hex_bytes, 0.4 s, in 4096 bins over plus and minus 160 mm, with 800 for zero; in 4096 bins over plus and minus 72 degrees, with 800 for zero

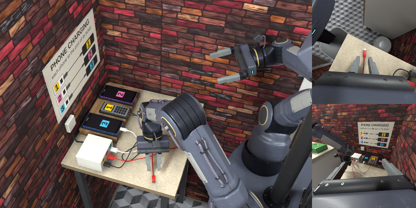R 213 815 928, -96 25 -9, -11 -7 99, 110. L -4 1099 712, 3 93 -38, -100 0 -6, 25. Camera 1997, 0 73 68, 100 0 0

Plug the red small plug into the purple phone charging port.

80080080080080080000080481091B800800800C5F
